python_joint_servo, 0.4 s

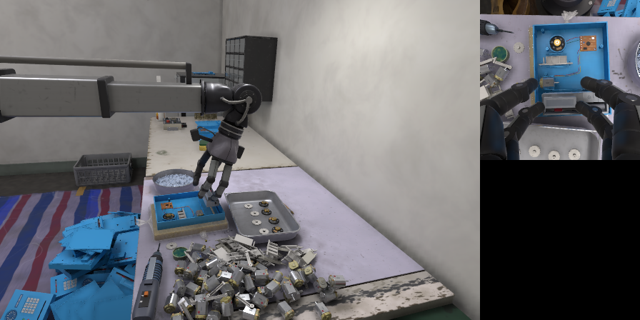R joints 49 174 174 -3 -112 -98, 524 -561 92, -29 25 -92, 67 75 -1, 52, tips 18 -34 147, 18 34 147, -18 28 148, -18 -29 149. Torso joints 609. Camera 8 -934 415, 82 44 -36, 49 -87 5
arm.servo_j([0.851, 0.174, 0.174, -0.059, -1.960, -1.703])
arm.gripper.move(0.052)
arm.move_thumb(0.018, -0.034, 0.147)
arm.move_index(0.018, 0.034, 0.147)
arm.move_middle(-0.018, 0.028, 0.148)
arm.move_ring(-0.018, -0.029, 0.149)
torso.move(0.609)

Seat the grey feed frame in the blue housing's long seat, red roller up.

arm.gripper.move(0.053)
arm.move_middle(-0.018, 0.018, 0.146)
arm.move_ring(-0.018, -0.018, 0.147)
torso.move(0.590)
